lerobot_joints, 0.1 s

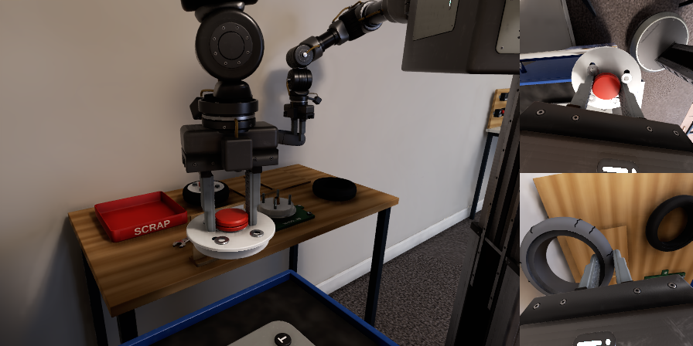R joints 86 75 -116 100 -61 -5 64, 375 -547 1006, -2 1 -100, -77 64 2, 24. L joints 91 45 -111 118 -72 -8 98, 437 302 1067, 0 0 -100, -89 -45 0, 44. Torso joints 946. Base. Camera 346 689 1255, 13 -94 -30, -99 -14 1
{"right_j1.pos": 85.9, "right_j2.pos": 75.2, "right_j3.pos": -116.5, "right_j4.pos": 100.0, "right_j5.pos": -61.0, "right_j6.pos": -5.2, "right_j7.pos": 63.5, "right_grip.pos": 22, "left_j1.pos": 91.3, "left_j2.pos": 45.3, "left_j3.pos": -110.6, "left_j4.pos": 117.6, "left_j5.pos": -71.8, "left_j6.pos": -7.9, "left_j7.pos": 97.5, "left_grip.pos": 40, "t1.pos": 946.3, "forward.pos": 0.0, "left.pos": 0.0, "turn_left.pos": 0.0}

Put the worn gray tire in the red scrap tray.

{"right_j1.pos": 85.1, "right_j2.pos": 72.5, "right_j3.pos": -115.2, "right_j4.pos": 104.9, "right_j5.pos": -60.7, "right_j6.pos": -9.5, "right_j7.pos": 68.4, "right_grip.pos": 0, "left_j1.pos": 91.3, "left_j2.pos": 45.2, "left_j3.pos": -110.6, "left_j4.pos": 117.2, "left_j5.pos": -71.7, "left_j6.pos": -7.7, "left_j7.pos": 97.3, "left_grip.pos": 31, "t1.pos": 946.5, "forward.pos": 0.1, "left.pos": 0.0, "turn_left.pos": 0.0}
